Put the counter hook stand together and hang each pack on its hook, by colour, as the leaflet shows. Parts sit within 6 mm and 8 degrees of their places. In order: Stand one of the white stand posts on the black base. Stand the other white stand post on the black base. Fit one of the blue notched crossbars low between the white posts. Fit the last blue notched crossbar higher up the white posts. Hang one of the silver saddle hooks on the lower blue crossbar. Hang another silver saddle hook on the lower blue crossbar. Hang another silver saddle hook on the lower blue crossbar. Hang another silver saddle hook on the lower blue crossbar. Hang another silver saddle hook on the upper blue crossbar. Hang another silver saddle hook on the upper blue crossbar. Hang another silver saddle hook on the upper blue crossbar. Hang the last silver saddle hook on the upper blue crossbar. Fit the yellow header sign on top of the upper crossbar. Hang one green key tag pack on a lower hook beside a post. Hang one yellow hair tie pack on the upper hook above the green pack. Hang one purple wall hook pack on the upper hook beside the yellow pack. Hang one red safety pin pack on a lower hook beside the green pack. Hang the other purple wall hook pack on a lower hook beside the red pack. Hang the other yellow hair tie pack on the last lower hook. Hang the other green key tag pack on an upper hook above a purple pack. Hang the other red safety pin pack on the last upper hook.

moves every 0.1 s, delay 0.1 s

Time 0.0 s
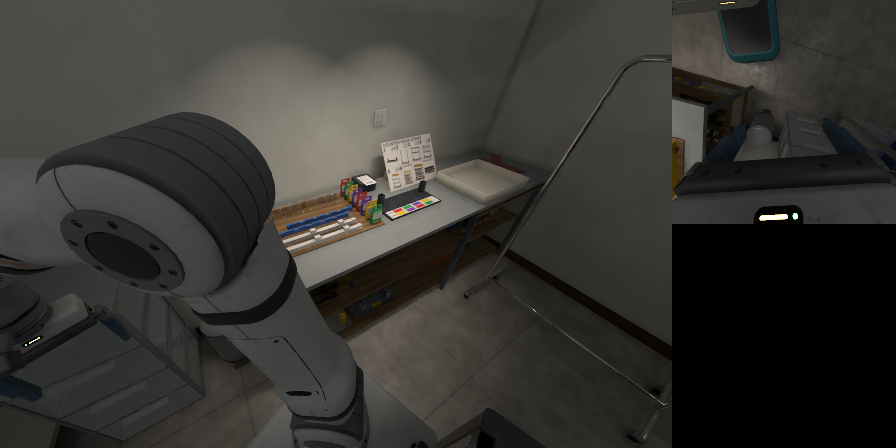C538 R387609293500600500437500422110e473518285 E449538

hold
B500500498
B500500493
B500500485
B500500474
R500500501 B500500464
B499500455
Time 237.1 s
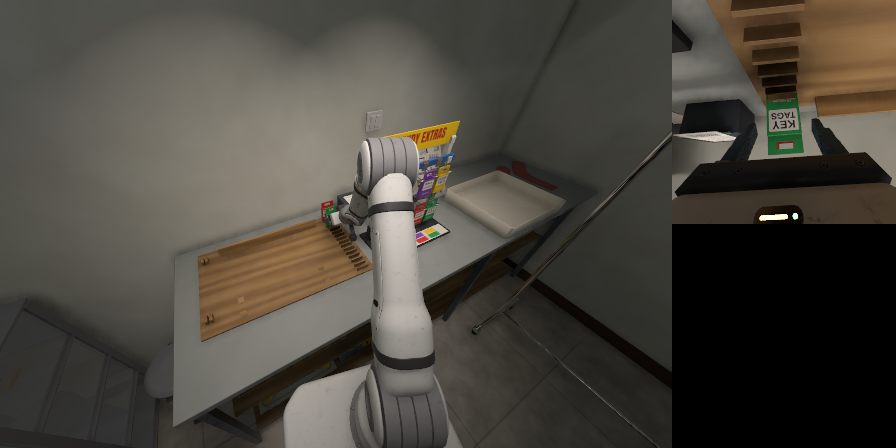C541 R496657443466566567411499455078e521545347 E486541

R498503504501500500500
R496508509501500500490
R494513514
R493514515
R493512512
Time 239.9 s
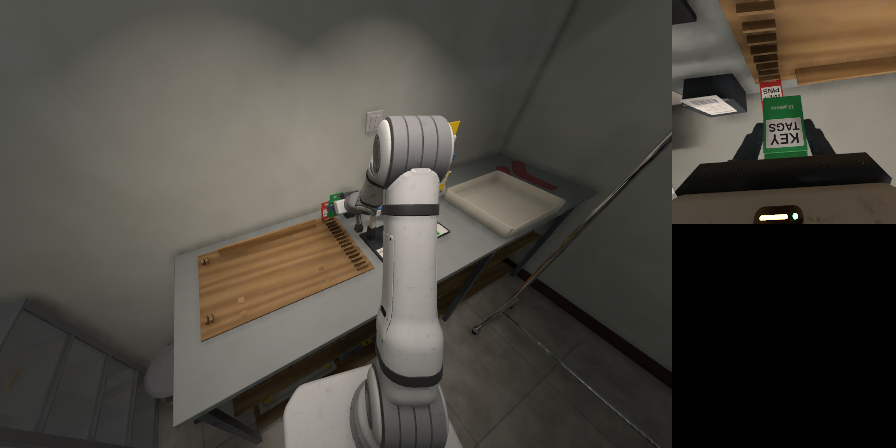C541 R498634433454559567414490450057e526531330 E486541

R539481461
R543484465500499500500
R546485468500499499500
R549487471499500498500
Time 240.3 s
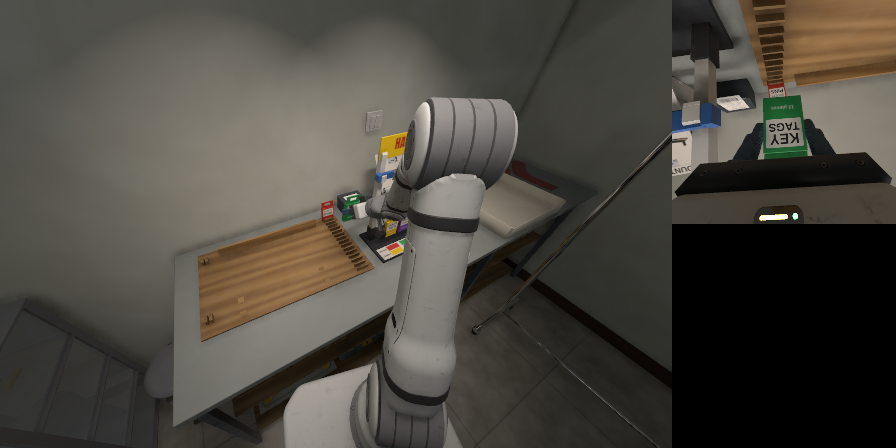C541 R513625417452558566415489448057e533523315 E486541

R551487474499501497500
R553488478499501496500
R555489482499501495500
R557489486499502495500
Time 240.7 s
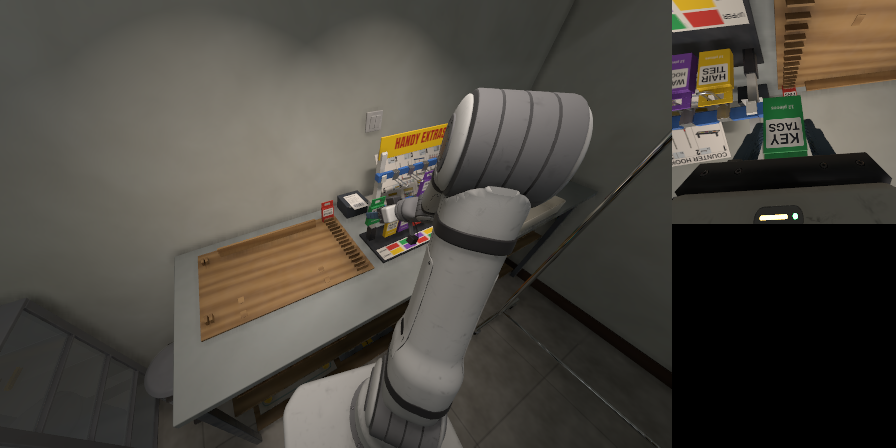C541 R534620406454560566415491449057e538519305 E486541

R558489491500502495500
R559489498500502495500
R558490506499502495500
R553490516499502496500
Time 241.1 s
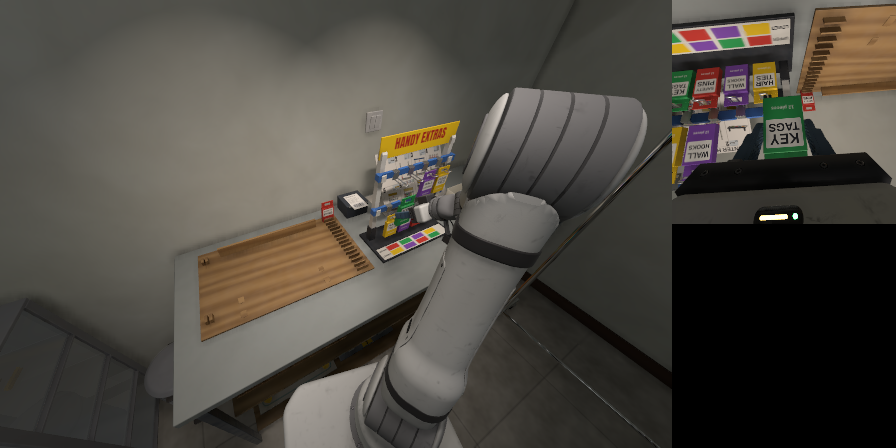C541 R558615402460563566413497451057e543519302 E486541

R544490527
R529492534
R511496536
R498499530
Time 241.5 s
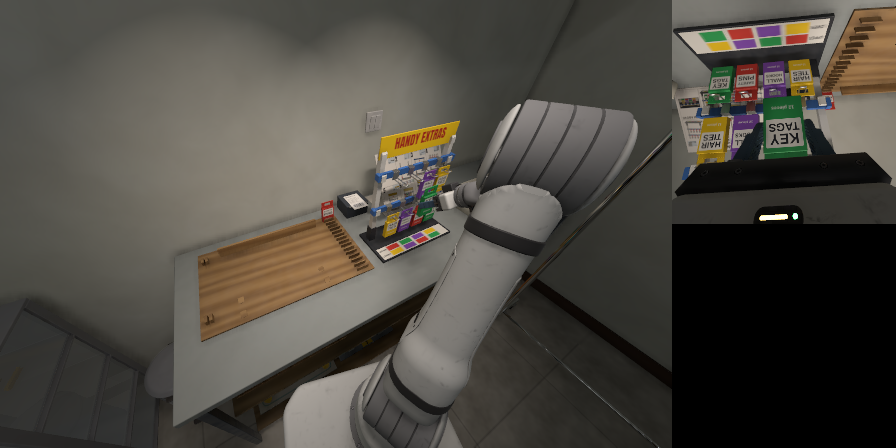C541 R576611411463566566412499452057e551523309 E486541

R493501522
R494501513501501501500
hold
R499500501
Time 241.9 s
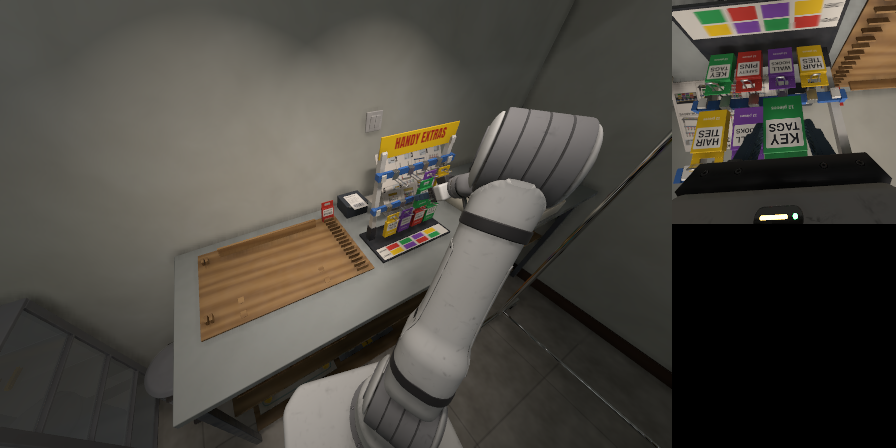C541 R574611421463565566412499452057e552526315 E486541

hold
hold
R499500501
R499501503
